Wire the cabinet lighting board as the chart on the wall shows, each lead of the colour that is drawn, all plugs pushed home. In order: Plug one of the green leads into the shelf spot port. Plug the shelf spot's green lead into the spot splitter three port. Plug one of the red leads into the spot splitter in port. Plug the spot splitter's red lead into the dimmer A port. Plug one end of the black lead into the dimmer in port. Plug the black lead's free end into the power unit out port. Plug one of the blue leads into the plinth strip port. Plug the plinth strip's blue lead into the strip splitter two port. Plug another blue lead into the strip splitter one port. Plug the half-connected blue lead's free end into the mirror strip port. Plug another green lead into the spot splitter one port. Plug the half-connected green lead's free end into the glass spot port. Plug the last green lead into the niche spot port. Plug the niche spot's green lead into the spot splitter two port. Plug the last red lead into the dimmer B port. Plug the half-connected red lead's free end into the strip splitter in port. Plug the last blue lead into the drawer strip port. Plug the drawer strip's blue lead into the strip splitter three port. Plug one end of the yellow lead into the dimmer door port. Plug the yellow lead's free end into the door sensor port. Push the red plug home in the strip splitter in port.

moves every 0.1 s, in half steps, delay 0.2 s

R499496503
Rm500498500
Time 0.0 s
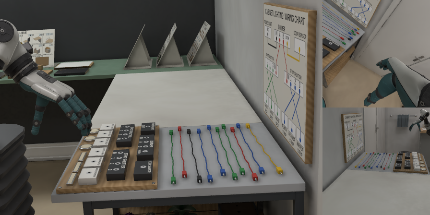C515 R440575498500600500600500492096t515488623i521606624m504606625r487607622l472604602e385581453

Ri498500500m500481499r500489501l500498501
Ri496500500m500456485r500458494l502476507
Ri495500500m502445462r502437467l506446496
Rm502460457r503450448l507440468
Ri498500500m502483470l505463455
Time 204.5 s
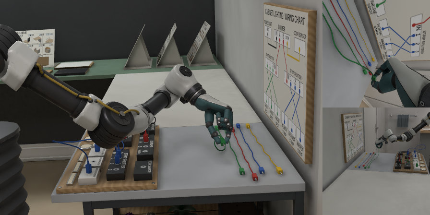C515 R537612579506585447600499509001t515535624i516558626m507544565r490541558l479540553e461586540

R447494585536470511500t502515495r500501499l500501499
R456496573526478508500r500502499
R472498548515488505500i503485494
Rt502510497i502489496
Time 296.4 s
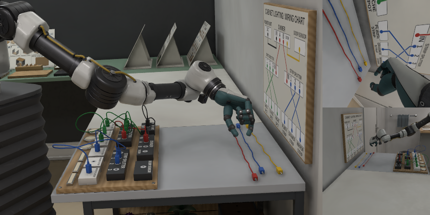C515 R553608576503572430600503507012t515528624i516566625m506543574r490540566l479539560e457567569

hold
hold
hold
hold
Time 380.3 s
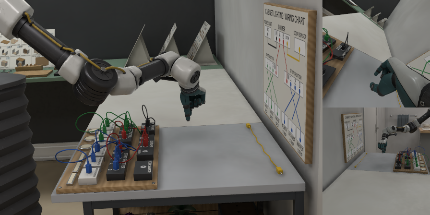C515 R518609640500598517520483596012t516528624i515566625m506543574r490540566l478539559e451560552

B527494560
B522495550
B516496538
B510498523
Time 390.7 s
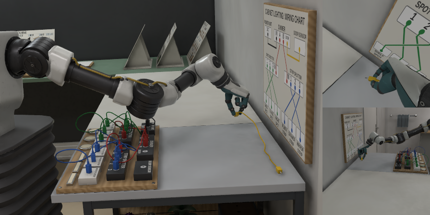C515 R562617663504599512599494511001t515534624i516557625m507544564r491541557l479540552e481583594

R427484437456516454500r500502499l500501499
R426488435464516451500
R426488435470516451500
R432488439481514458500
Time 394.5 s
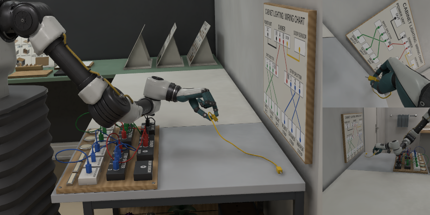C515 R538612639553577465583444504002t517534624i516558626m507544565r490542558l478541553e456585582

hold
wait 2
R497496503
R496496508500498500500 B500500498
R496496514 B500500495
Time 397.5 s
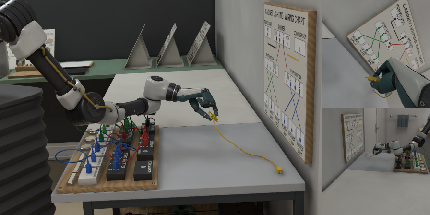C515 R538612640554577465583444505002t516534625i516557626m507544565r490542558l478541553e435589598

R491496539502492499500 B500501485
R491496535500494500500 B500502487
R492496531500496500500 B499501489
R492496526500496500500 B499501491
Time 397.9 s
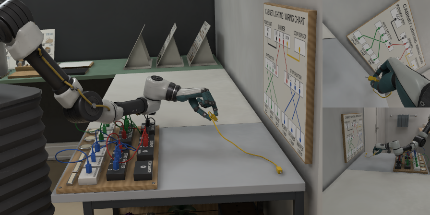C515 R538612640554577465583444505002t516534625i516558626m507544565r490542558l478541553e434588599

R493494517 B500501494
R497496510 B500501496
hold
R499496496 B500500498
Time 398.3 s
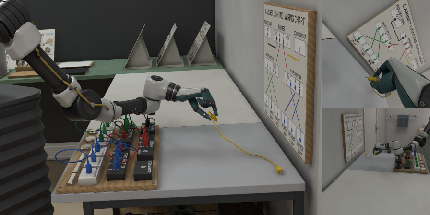C515 R538612640554577465583444505002t516534625i516558626m507544565r490542558l478541553e433587601

R497496497 B500500498
R495496504500498500500 B500500496
R493496517 B500500493
R492496524500496500500 B500500491
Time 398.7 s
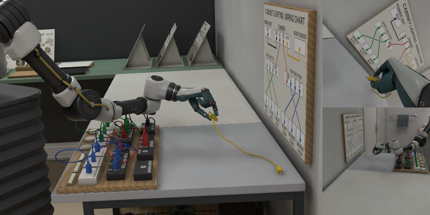C515 R538612639553577465583444504002t516534625i516558626m507544565r490542558l478541553e433587600

R490496531500494500500 B500500489
R489496536499494498500 B500500487
R489494540499494498500 B500500485
R486496545500492500500 B500500483
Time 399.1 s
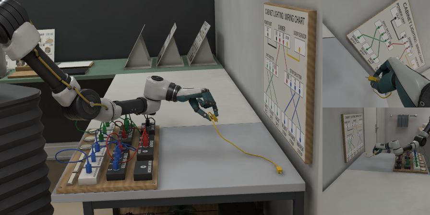C515 R538612639553577465583445504002t516534625i516558626m507544565r490542558l478541553e432587601

R485496552500490500500 B500500482
R483496555502490499500 B500500480
R483496559502492499500 B499500479
R483496561500490500500 B499500478
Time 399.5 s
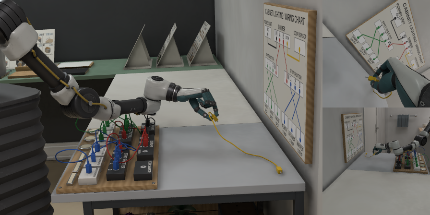C515 R538612639554577465583444505002t516534625i516558626m507544565r490542558l478541553e431585602

R482494564500490500500 B500500477
R480496564500488500500 B500500476
R482496568500488500500 B500500476
R480496569500488500500 B500500475
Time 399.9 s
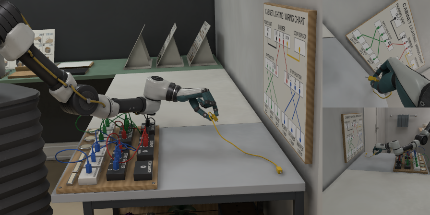C515 R538612639554577465583444505002t516534625i516558626m507544565r490542558l478541553e430583603

R480494569502490499500 B500500475
R480496569502490499500 B499500475
R482496568500488500500 B499501476
R481496566500488500500 B500501476
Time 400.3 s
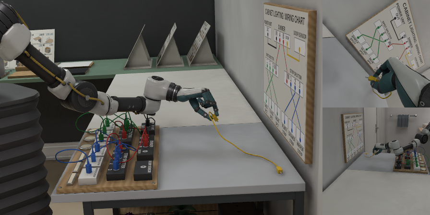C515 R538612639554577465583444504002t516534625i516558626m507544565r490542558l478541553e430579604

R481496566500490500500 B500500476
R483496565500490500500 B500500477
R485496558500490500500 B500500479
R484496557500490500500 B500500480
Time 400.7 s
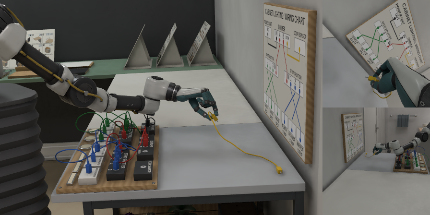C515 R538612639554577465583444504002t516534625i516558626m507544565r490542558l478541553e430575605

R485496554500492500500 B500500481
R485496548500492500500 B500500482
R486494545500492500500 B500500484
R488496538500494500500 B500500486
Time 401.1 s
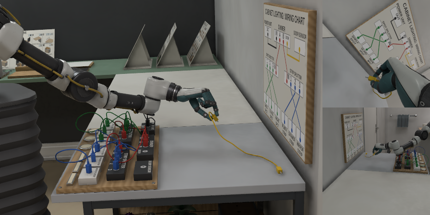C515 R539612639554577465583444505002t516534625i516558626m507544565r490542558l478541553e431571606

R489496534502494499500 B500500488
R489498529 B499500490
R491496522500496500500t502508498i501494498 B499500492
R493494517 B500500494
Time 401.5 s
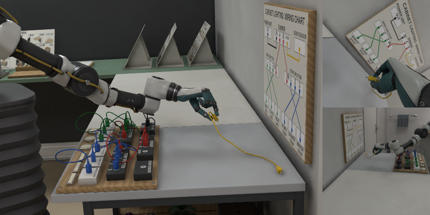C515 R539612639554577465583444504002t516534625i516558626m507544565r490542558l478541553e432567606

R494496508500498500500
R498496505
hold
Rt500506498i501493498
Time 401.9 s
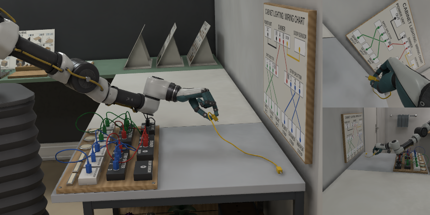C515 R538612639554577465583444504002t517534625i516558626m507544565r490542558l478541553e433565606

hold
hold
R490488497496504506500
R484482491491508512500
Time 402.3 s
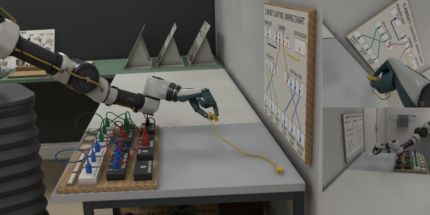C515 R538612639554577465583444505002t517534624i516558626m507544565r490542558l478541553e433565606

R478472485487512517500
R474472480487514524500t500508498i501492498
R475472477487510530500t499509497i501491497r500500499l500500499
R476478475491506535500t500511497i502489497m500501499r500501498l500501499
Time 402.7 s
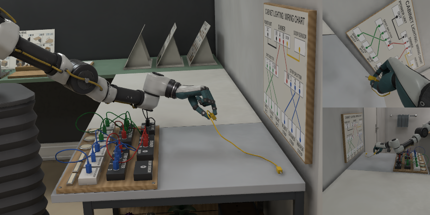C515 R536610637547578460586450503002t517534624i516558626m507544565r490542558l478541553e431566607

R480482473497500539500t500512496i502488496m500501498
R482486473500496540500t501513496i502487495l500501499
R484488474502488542500t501514495i502485494
R482492474504482541500
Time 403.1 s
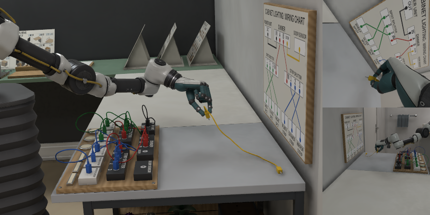C515 R532606632527584454595470501002t517535624i516558626m507545564r490543557l478542552e429566608

R480492480505474538500t501512496i502488496
R479494482506470536500t501511497i502489497
R478494485506464534500t501512496i502488496
R479496484507458531500t501510497i502489496
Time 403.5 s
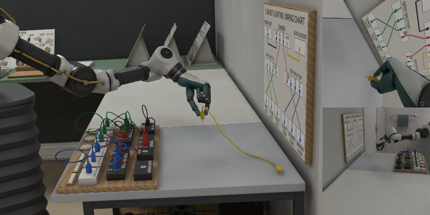C515 R528606628509590458599496512001t517535624i516557626m507545563r490543556l478542551e430568606

R479498482510452528500t501512496i502487495
R481498481515448524500t500514496i502486495
R480498480516444520500t500514495
R478496480518440515500
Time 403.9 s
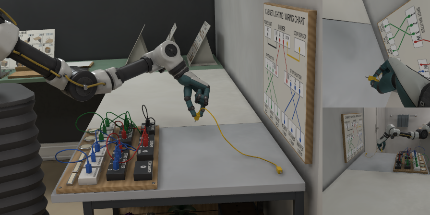C515 R524606625500593463591515538001t517535624i516557626m507545563r490543556l478542551e431571601

R476496481519438510500t501514495i503485494
R474496480519436506500
R470498481519434500500
R465496480519434493500
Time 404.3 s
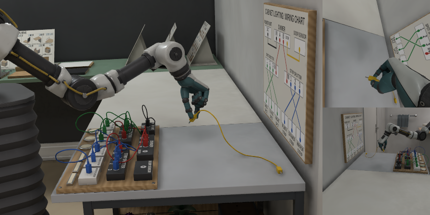C515 R521606622502597474569518571001t516535624i516558626m507545563r490543556l478542551e433576591

R461496480519434489500
R460496478518434485500
R458496477517434483500
R455496476515436482500
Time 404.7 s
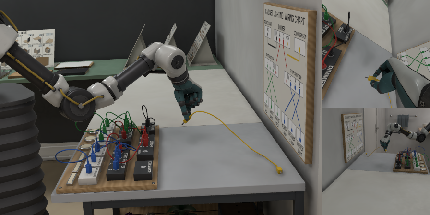C515 R515606618514598489532506594001t516535624i517557626m507545563r490543556l478542551e432581578

R451496475516436479500
R450498473515436478500
R448498472515436476500
R447498470515436476500
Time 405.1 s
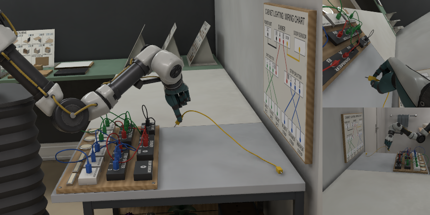C515 R508605615527596507490495599001t516535624i517557626m507545563r490543556l478542551e430585562

R445498471515438476500
R444498469517438475500
R441498466518440472500
R440500464520440474500
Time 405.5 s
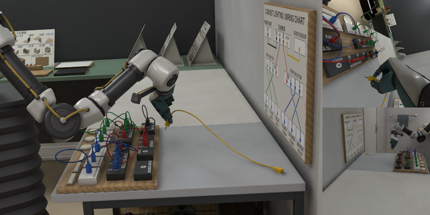C515 R498605610535589529449492586001t516535624i517557626m507545563r490543556l478542551e427585546

R442502463521446476500
R447506464523450475500
R454514467524458477500t502514496
R463520475522466479500
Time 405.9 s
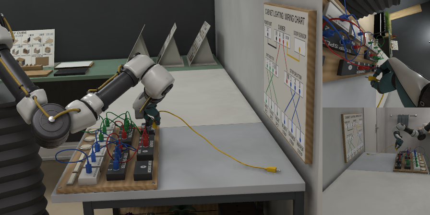C515 R487605605533578553419494559001t516535624i517557626m507545563r490543556l478542551e425582531

R474530482519476487500t502512496i501488496
R483540489514482491500t501508498i500492498
R492546494t501506498i500494498
R496542499i501493498m500500501r500500501l501499501
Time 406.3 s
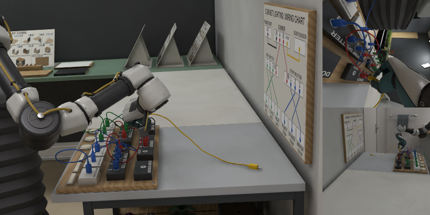C515 R480608600528564571407500537001t517535624i517557626m507545563r490543556l478542551e421579521

R498526501t498507498i501491497m500500502
Rr500499501
hold
hold
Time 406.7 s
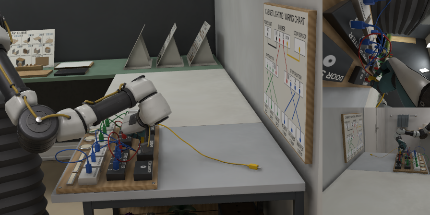C515 R479616599526561575406500533002t517534624i516558626m507545564r490543557l478541552e419581523

hold
R510492499501500496500
R520486495502500493500
R523488494
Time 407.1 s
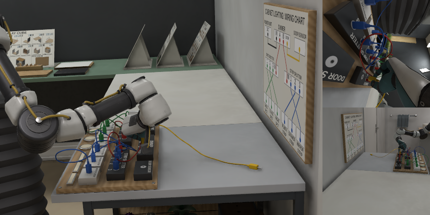C515 R479616599526562574406500534002t515534624i516558626m507545565r490542558l479541552e419581523

R516498497
R508512499499500498500
R500520500
R498516501
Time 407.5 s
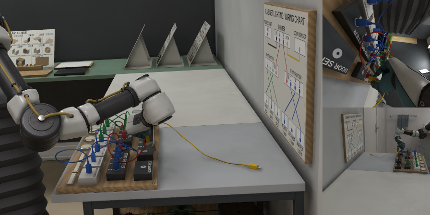C515 R482615598528560575406502534002t515534624i516558626m507545565r490542558l479541552e421580523

R496508501
R492502503
R489500504
R485498505
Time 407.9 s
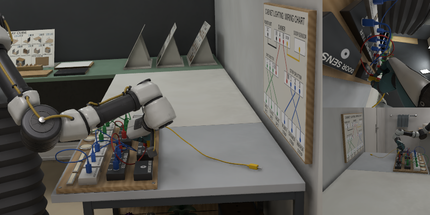C515 R483618598529560575406503533002t515534624i516558626m507545565r490542558l479541552e421582525

R485498505
R485498505
R487496505
hold
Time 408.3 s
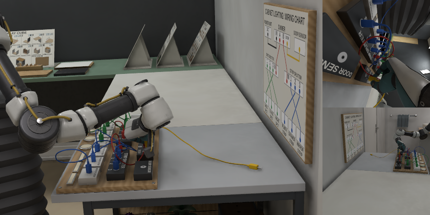C515 R481619599529560575406503534002t515534624i516558626m507545565r490542558l479541552e419582524

hold
hold
hold
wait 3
R498494501502500512500
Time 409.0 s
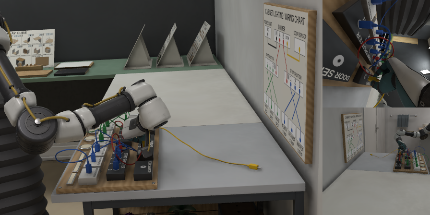C515 R479619599529560575406503534002t515534624i516558626m507545565r490542558l479541552e418582523

R500494500504500524500
R500494500504500522500
R501498502
R498500501
R499502503
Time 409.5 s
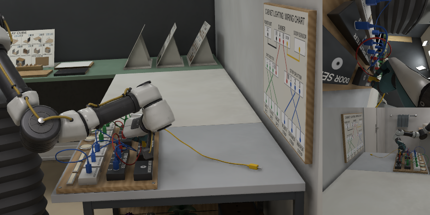C515 R479618599522561576406492534002t515534624i516558626m507545565r490542558l479541552e420582525

R498502501
R498504501
R500504500
R501506502
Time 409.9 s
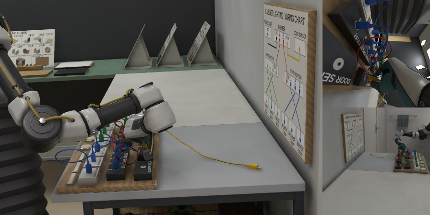C515 R479619599521561576406492533002t515534624i516558626m507545565r490542558l479541552e421582526

Ri502491497
Rt502509498i502489497
Rt503511497i502488496m500500499r499501499
Rt503512496i502487495l500501499
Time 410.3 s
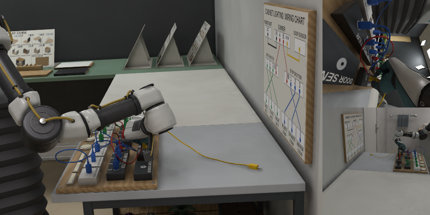C515 R479620599522561576406492533002t513534624i516557626m507545565r490542558l479541552e421583527

Rt503514496i502485495m500500498
Rt503515495i503484494r500500499
hold
hold
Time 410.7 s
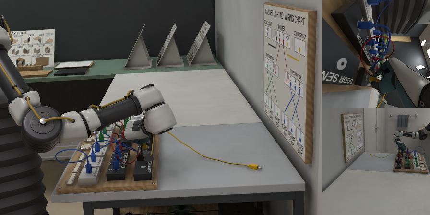C515 R479620599522561576406492533002t513534624i516557626m507545564r490543557l478542551e421583527

R498504501
R498508501
R496510501
R496512501
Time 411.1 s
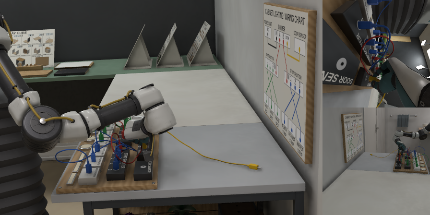C515 R479620599522561576406492533001t514535624i517557626m507545563r490543556l478542551e421583527

hold
hold
R500502500t504510497i501489496m500500502r500500502l501499501
R501500502t503502499i499499498m500499504r500497504l501499503
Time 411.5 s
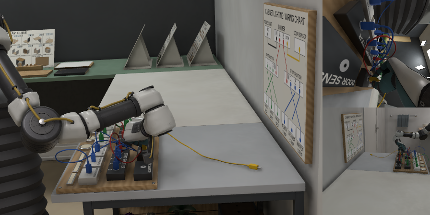C515 R479621599522561576406492533001t512535624i517557626m507545563r490543556l478542551e420583527

Rt503497500i498505499m500497508r500498508l501497506
R500498506t503496501i499505500m499499509l501498506
R500494506t502496500i499505500
R500492506t501498500r500500502l500500502
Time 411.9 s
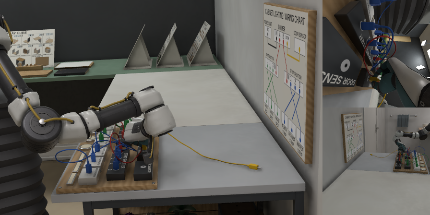C515 R479621599522561576406492533003t513534624i516559625m507543567r490540561l479540554e420583527

Ri500501500r500500502l500500502
Rm500500501l500500501
Rt500501500i500499500
Rt500504500i500496500
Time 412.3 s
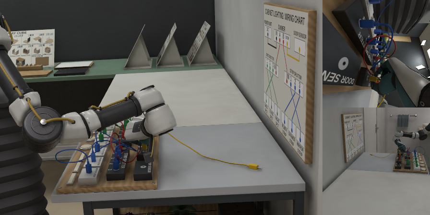C515 R479621600522561576406492533008t515530624i515563625m506544574r490540565l479539559e420583528

Ri500496500
Rt500504500i500496500
Rt500501500i501495500
Ri500499500
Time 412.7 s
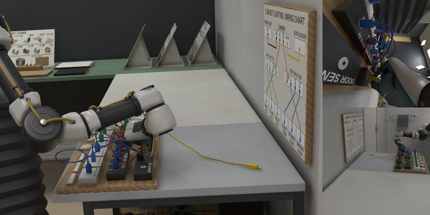C515 R479621600522561576406492533004t515533624i516560625m506543574r490540566l479539560e420583528

Rt500507498i501493498m500500499r500500499l500500499
Rt501513496i502488495m500500497r500500497l500500497
Rt501516495i502485494l501500497
Ri502486495m500500497r500500497
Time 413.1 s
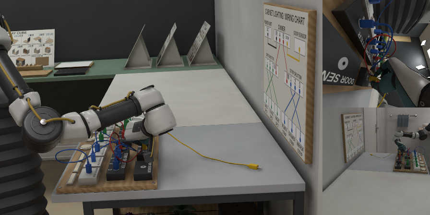C515 R479621600522561576406492533002t515534624i516558625m506543574r490540566l479539559e420583528

Rm500500497r500500497l501501497
Rm500500497
Rm500500497r500500497l500500498
Rm500500497r500501497l500500498
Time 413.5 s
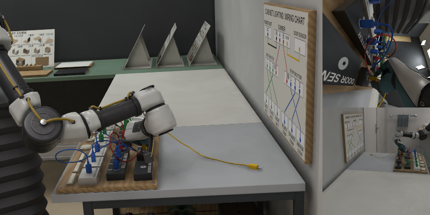C515 R479621600522561576406492533001t515535624i516557625m506544570r490540562l479540555e420583528

Rt502518494i503483493m500500497
R501500502t503527489i505474488m500500497r500501498l500501498
R503504501t504530487i506472486m500500497r500501498
R503508501i506471485l500501499
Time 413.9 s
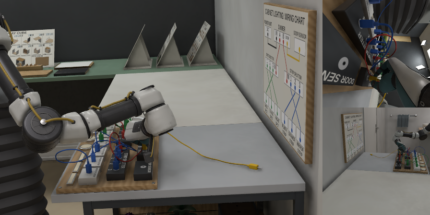C515 R479621600522561576406492533001t515535624i516557625m506544566r490541559l479540553e420583528

R504510499t504530486m500501498l500501499
R504512499r499501499
R504514501
R504518501
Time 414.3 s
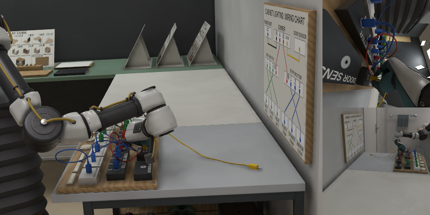C515 R480622600521561576406492533000t514536624i516558625m506545563r490542557l478541551e421583529

R503518501
R503516503
hold
R507512502
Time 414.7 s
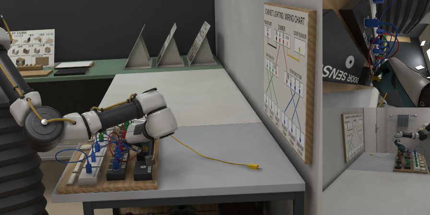C515 R480623599521561577406491533000t511538623i516559626m506545563r489543556l478541551e421584530

hold
R504512501
R502512499
hold
